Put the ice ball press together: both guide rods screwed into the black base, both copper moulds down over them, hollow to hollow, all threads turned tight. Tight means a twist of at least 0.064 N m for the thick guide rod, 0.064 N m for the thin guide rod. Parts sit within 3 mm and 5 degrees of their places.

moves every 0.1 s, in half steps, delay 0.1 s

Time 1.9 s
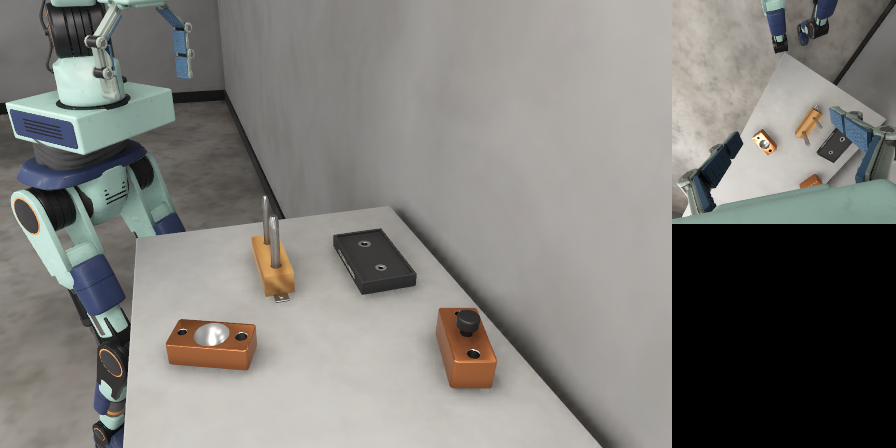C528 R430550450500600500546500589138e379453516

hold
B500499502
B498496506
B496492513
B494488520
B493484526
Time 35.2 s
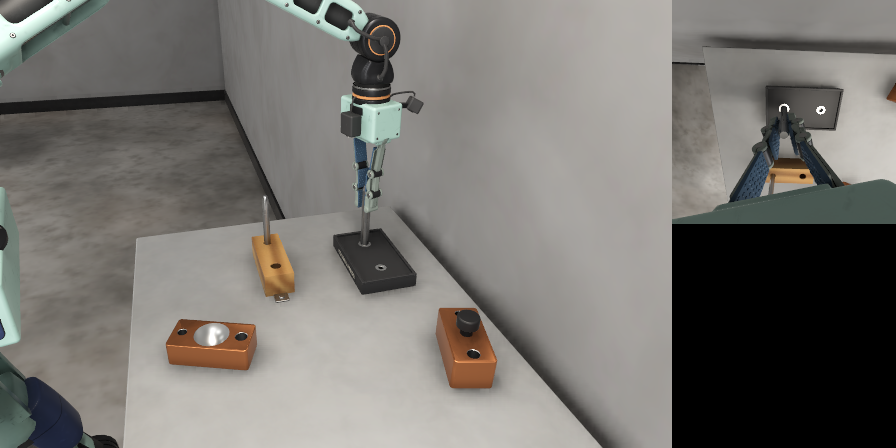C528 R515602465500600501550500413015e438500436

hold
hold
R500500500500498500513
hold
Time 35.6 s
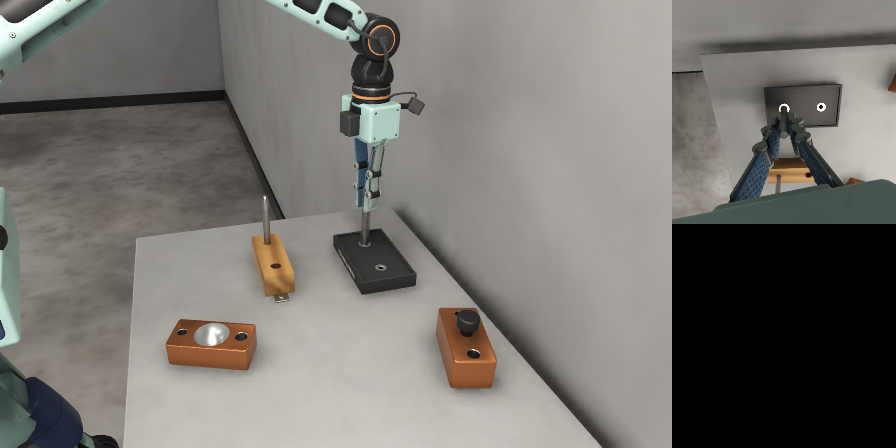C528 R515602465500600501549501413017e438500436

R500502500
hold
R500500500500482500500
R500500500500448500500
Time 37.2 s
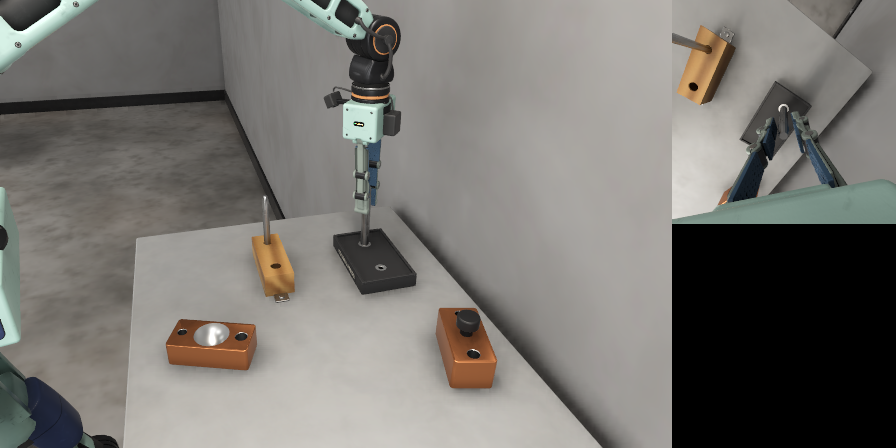C528 R515602465501600500522499598029e448494422

R500500498500390502500
R500500498500390502500
R500500500500392500500
R500500502500390500500
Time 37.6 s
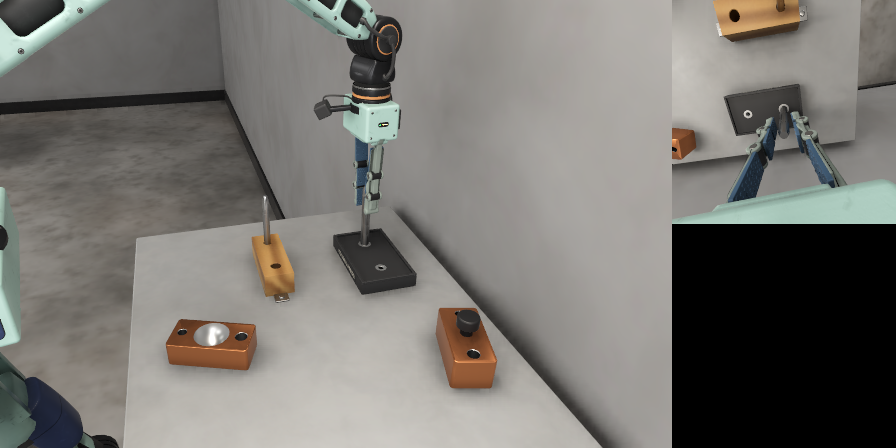C528 R515602465500600501443500582029e451494417

R500500500500388500500
R500500498500388500500
R500500500500390500500
R500500500500390500500
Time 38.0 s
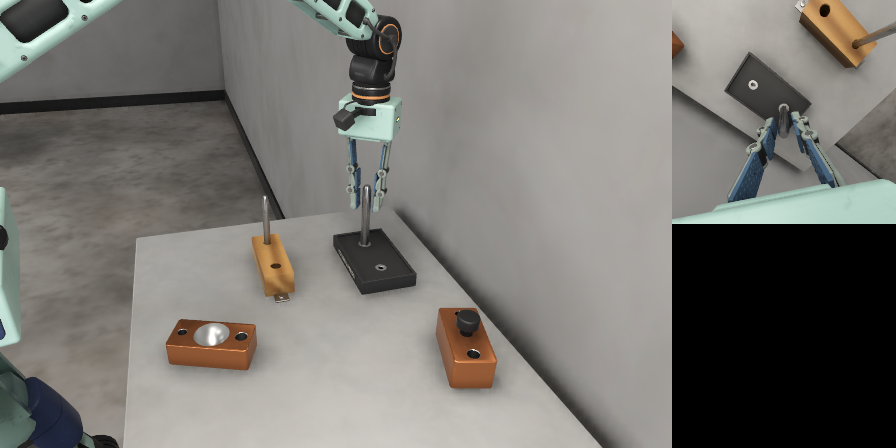C528 R515602465500600501401500513029e455495412

R500500500500390500500
R500500500500388500500
R500500500500390500500
R500500500500390500500
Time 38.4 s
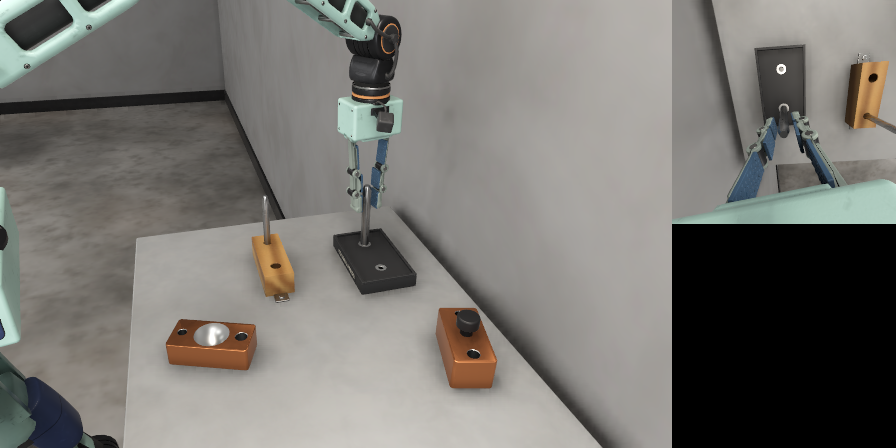C528 R515602465500600500423501436029e458497407

R500500500500390500500
R500500500500388500500
R500500500500388500500
R500502500500390500500
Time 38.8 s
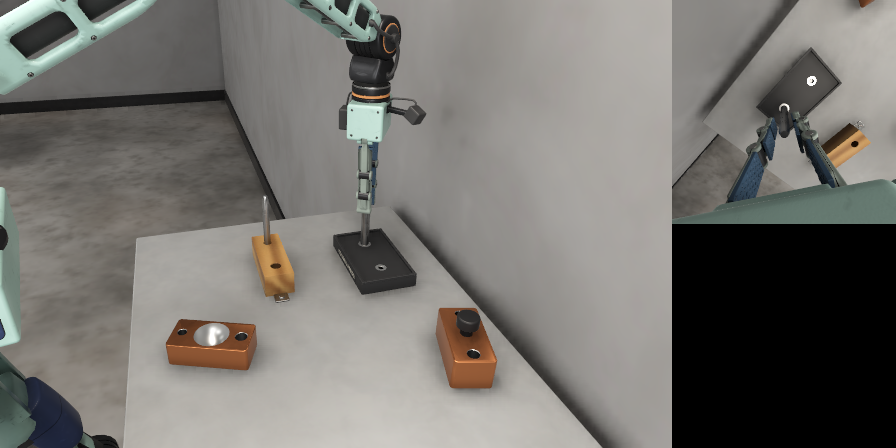C528 R515602465500600500496500400029e461499403

R500500500500396500500
R500500500500408500500
R500500500500434500500
R500500500500470500500
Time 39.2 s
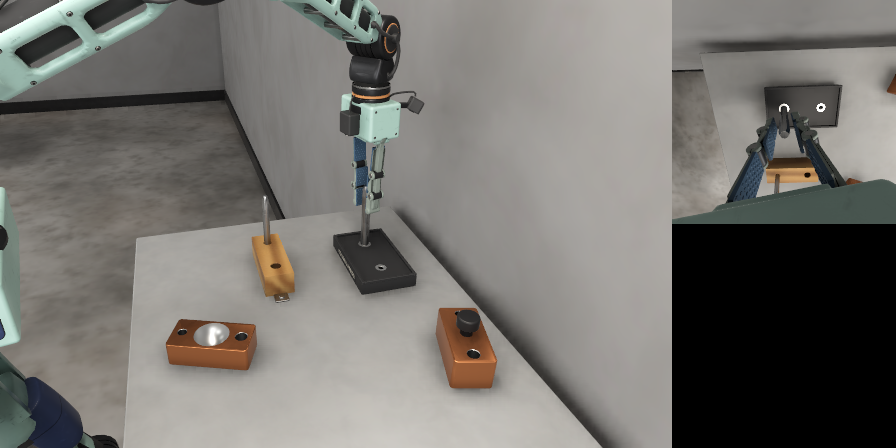C528 R515602465501600500558500419029e464501400

R500500500
hold
R500500500500500500472
hold
hold
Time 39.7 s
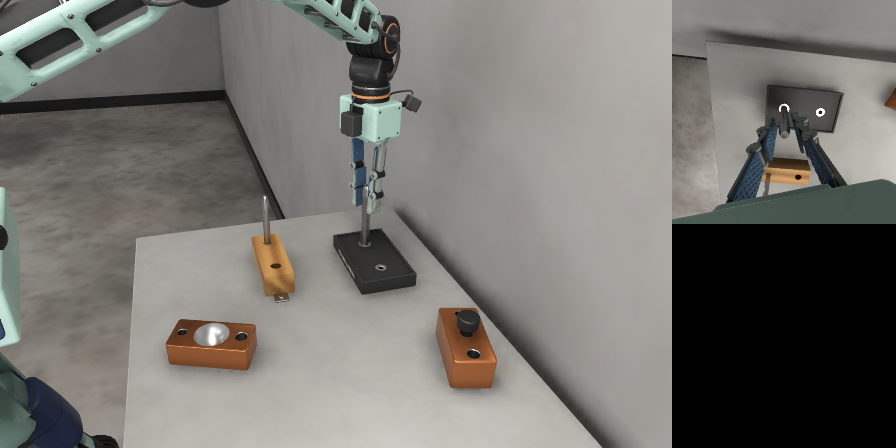C528 R515602465501600500561500421027e464501400

hold
hold
hold
R500500502500518500500
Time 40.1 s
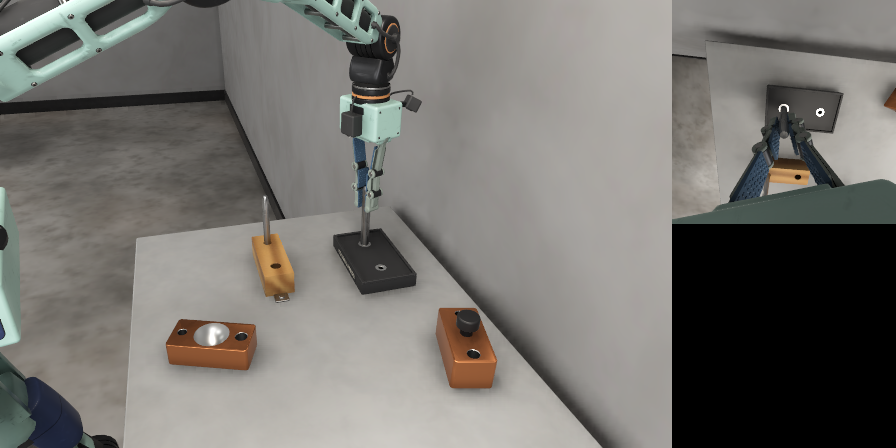C528 R515602464501600500561500421016e464501400

R500500500500552500500e498498502
R498500500500582500500
R500500500500598500500
R498500502500606500500
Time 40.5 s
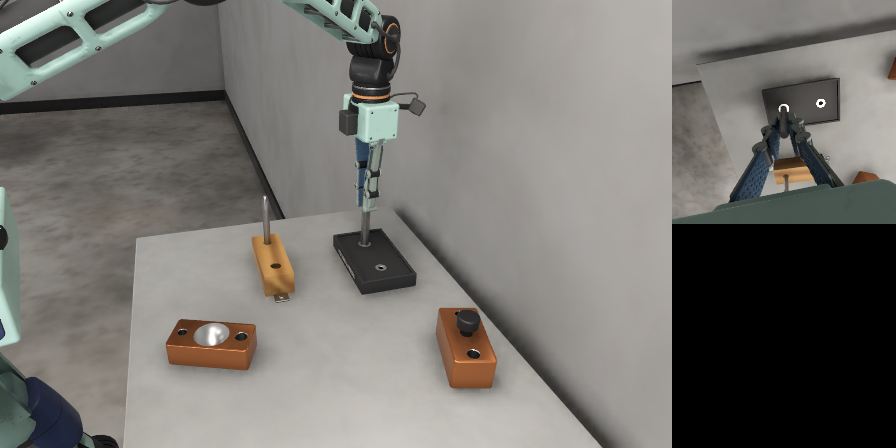C528 R515602464500600500521500402015e463500401

R498500502500612500500
R498500502500610500500
R498500502500610500500
R498502502500610500500
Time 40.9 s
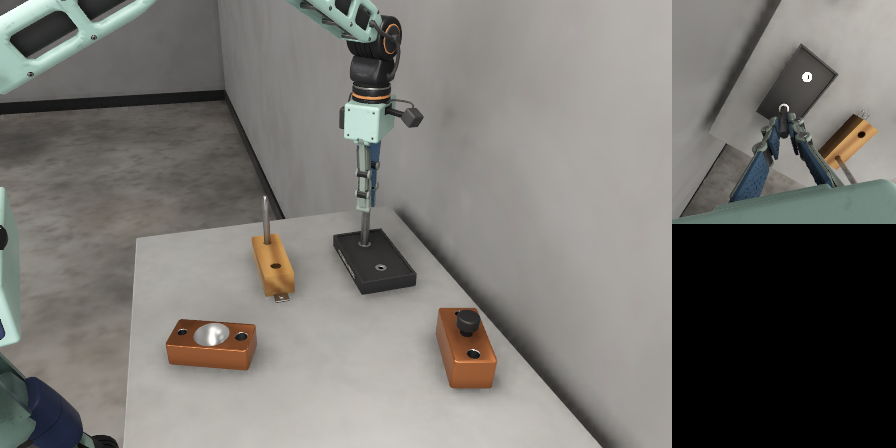C528 R515602464500600500443500418015e459497406

R498502502500612500500
R498502502500612500500
R498502502500610500500
R498502502500612500500
